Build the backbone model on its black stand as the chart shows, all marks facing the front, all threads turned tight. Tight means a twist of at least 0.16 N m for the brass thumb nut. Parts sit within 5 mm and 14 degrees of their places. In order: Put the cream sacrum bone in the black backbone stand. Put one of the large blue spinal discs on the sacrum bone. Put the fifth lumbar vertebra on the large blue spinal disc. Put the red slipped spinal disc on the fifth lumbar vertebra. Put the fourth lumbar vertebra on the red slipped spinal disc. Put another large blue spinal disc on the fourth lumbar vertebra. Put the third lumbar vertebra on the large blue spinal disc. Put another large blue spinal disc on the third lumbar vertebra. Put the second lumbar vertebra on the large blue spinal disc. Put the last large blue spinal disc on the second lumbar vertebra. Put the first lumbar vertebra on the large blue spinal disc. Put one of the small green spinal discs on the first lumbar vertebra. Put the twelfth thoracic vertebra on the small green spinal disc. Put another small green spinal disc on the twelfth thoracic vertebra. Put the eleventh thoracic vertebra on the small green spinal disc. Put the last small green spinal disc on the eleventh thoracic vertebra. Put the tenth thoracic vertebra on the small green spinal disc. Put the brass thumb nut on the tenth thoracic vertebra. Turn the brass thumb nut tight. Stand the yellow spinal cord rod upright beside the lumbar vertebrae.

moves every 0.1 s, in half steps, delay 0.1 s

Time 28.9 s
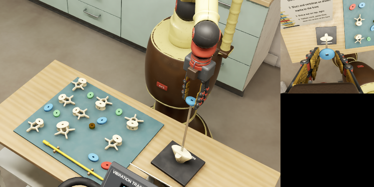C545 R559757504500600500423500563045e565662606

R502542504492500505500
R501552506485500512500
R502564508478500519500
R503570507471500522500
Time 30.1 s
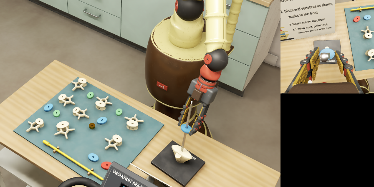C545 R560800505475592470423500564045e572668603

R501596503
R499586504
R499564504
R498542503
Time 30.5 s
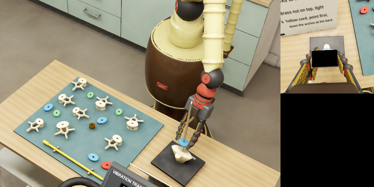C545 R560818505475592471423499564045e572675594

R499524502
R498518503500500500513
R501508503
R501502503
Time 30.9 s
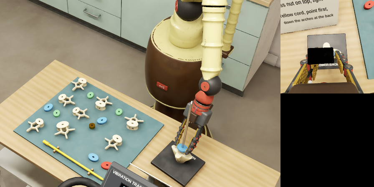C545 R560825505475592470423500564045e573679591

hold
hold
hold
hold
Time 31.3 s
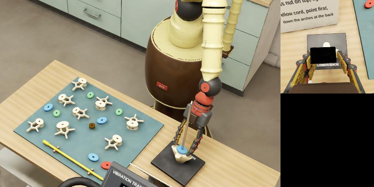C545 R560826505475592471423500564058e573679590

hold
R507490512
R517484525
R533472548
R541464565
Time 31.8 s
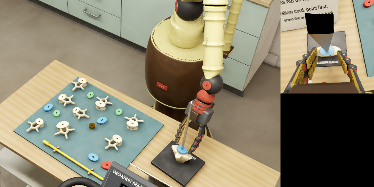C545 R564824510475592471423500564058e574677595

R519464570503500495500
R481472566510498492500
R433484552514494490500
R401492538515488488500
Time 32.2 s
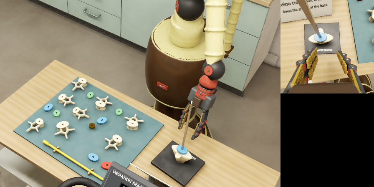C545 R562818522479594474422500562058e571670604

R384498532514482490500
R383500526510478492500
R384502525508474495500
R383502522507470497500
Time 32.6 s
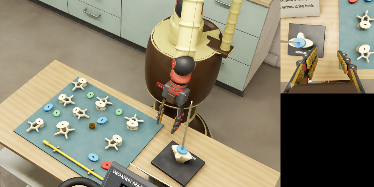C545 R541818527488597478415501552058e561667603

R383502519506468499500
R382502516506468499500
R382502516504468501500
R381504518506466502500
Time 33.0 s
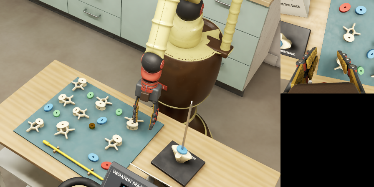C545 R517820530495598480405501532058e548668603

R381504518506466502500
R381504518506466502500
R382504516504468501500
R382504516504468501500
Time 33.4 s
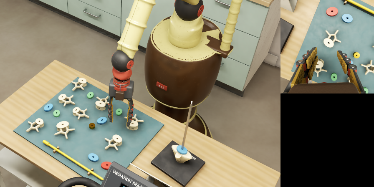C545 R493821533499599483400501509058e534673602

R381504518506468502500
R381506518507470504510
R383508519507472504500
R384508517507472504500
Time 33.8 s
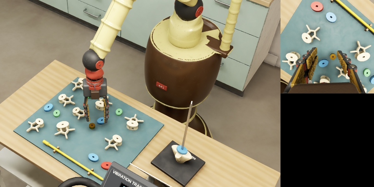C545 R466823537503599488401501485058e516682600

R384510517508474503500
R385516516509478504500
R395528515511482505500
R412540514512484508500
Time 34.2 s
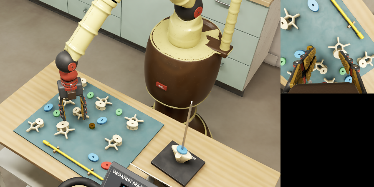C545 R445826539503600494405501470068e506690599

R446542510508488505500
R476534504506492506500
R497516501
hold
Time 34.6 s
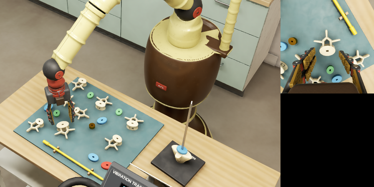C545 R434834541501600500407501463068e498700596

hold
hold
hold
hold
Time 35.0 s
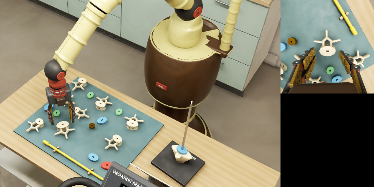C545 R435834541500600500407500463068e498700595

hold
R506498499
hold
hold
hold
